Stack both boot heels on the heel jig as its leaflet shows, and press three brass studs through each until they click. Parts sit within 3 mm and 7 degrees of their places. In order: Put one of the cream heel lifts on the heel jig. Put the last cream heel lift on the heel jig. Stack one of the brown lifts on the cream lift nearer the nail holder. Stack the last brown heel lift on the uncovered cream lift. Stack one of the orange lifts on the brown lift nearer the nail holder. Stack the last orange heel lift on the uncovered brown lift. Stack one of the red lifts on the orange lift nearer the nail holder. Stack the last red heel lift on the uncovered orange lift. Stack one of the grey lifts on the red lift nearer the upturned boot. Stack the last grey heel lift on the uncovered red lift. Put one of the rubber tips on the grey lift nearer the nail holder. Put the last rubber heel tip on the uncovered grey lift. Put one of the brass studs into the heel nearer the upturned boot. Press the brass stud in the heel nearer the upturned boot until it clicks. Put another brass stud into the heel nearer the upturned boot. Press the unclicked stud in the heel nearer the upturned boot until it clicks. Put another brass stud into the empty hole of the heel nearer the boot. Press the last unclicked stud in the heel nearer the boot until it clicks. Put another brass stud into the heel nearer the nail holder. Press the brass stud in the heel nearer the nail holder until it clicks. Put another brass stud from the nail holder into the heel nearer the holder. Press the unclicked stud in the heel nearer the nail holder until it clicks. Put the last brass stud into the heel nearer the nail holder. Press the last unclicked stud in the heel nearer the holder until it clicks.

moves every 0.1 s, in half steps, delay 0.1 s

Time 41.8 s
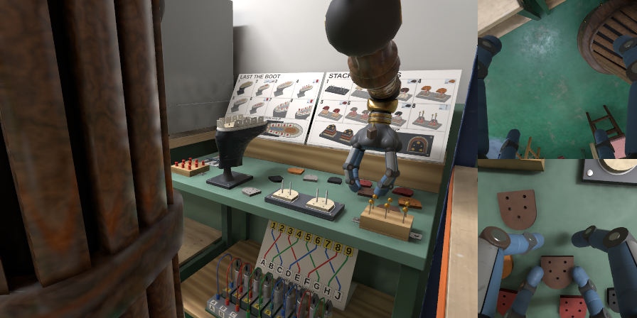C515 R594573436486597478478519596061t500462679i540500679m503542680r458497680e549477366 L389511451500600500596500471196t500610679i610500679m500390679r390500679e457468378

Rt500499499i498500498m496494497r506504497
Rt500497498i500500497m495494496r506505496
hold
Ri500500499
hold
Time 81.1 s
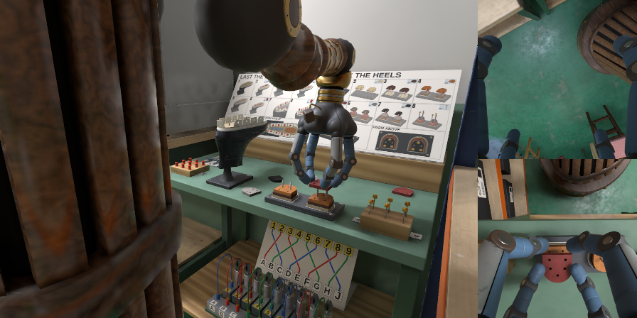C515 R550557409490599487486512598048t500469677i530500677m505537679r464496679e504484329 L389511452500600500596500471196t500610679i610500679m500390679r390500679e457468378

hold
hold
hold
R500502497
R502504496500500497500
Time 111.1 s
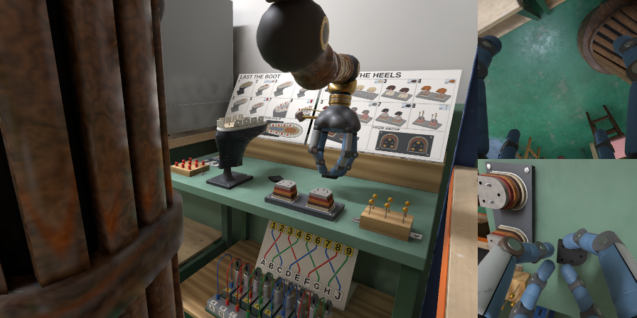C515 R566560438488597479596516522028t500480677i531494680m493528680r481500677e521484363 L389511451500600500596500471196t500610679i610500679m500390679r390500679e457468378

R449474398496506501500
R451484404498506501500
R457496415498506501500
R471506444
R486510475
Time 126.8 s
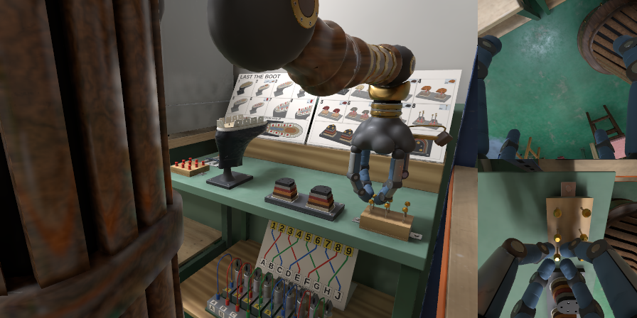C515 R580563400501600500401501486017t500482679i518500679m500519679r481500679e508484326 L389511451500600500596500471196t500610679i610500679m500390679r390500679e457468378

Rt500505500m500494500
Rt500505500i495500500m500494500r505500500
Rt500505500i495500500m500494500r505500500
Rt500500499i499500500m500499499r503500500
Rt500503498i495500497m500493496r505500497
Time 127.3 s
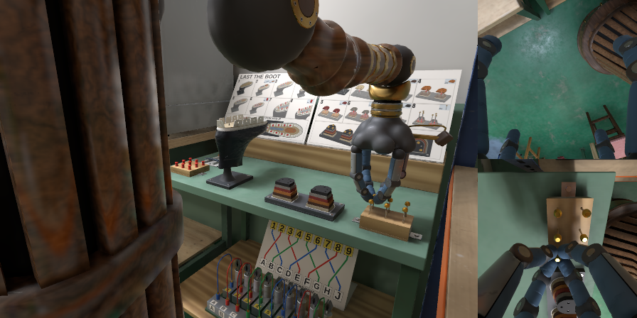C515 R581563400501600500401501486007t500487680i514500680m500514681r486500680e508484326 L389511451500600500596500471196t500610679i610500679m500390679r390500679e457468378

Rt500507496i490500494m500489493r509500494
Rt500509495i487500492m500486492r512500492
hold
hold
hold
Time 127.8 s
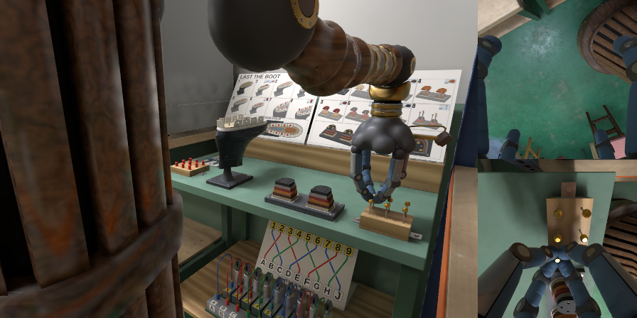C515 R581563400501600500401501486005t500488679i512500679m500513679r488500679e508484326 L389511451500600500596500471196t500610679i610500679m500390679r390500679e457468378

hold
hold
R499474498
R497452500
R491450502
R482454509
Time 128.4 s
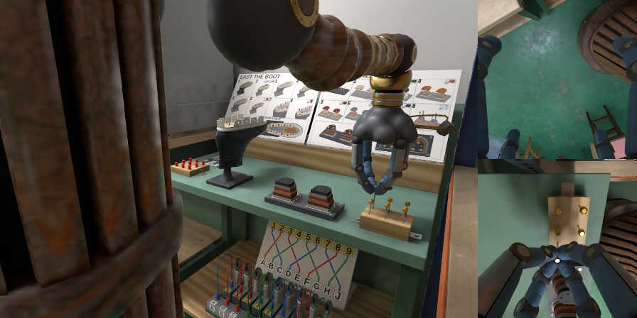C515 R580557401501600500401501486005t500488679i512500679m500513679r488500679e507484325 L389511451500600500596500471196t500610679i610500679m500390679r390500679e457468378

R456452529
R428450551
R409456563e495502509
R402464566
R399478568
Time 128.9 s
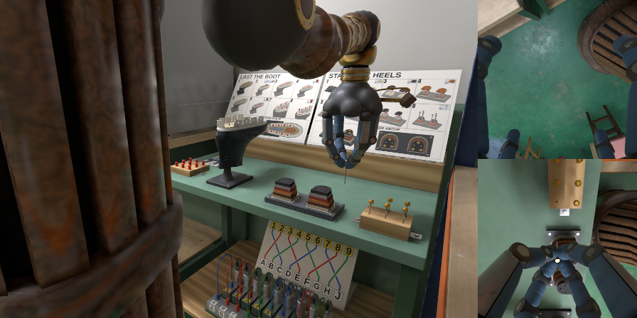C515 R564545412501600500401501486005t500488679i512500679m500513679r488500679e506484325 L389511451500600500596500471196t500610679i610500679m500390679r390500679e457468378

R397494570
R401506564
R410514557
R441516538
R472516516
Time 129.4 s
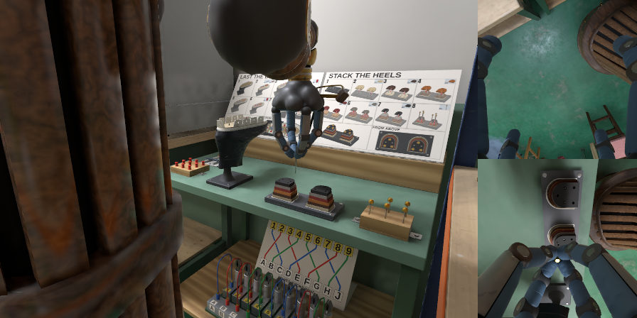C515 R538545430501600500401501486005t500488679i512500679m500513679r488500679e508485330 L389511452500600500596500471196t500610679i610500679m500390679r390500679e457468378

hold
R499502498
R500500497501500502500
hold
hold
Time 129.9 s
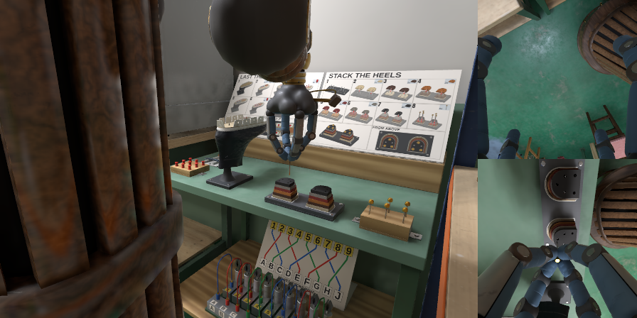C515 R536547431500600500401500486005t500488679i512500679m500513679r488500679e508485331 L389511451500600500596500471196t500610679i610500679m500390679r390500679e457468378

R498502497
R498506497
R498508497
R498508497
R499510498
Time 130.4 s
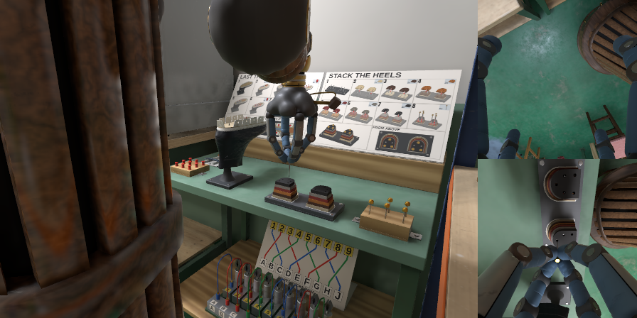C515 R536549431500600500401500486005t500488679i512500679m500513679r488500679e508485331 L389511451500600500596500471196t500610679i610500679m500390679r390500679e457468378

R499510498
R499516498
R499524498
R499530498
R500532500
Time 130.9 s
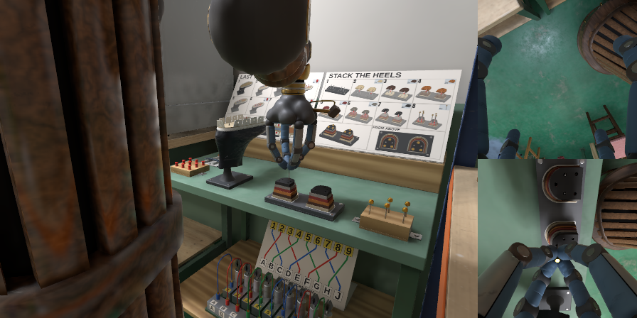C515 R536554431500600500401500486005t500488679i512500679m500513679r488500679e508485331 L389511451500600500596500471196t500610679i610500679m500390679r390500679e457468378

R500530497
R500522497t500506497i491500495m500490495r508500495
R499512498t500502499i497500498m500497498r503500498
Rt500499500i501500500m500501500r499500500
Rt500499500i501500500m500501500r499500500
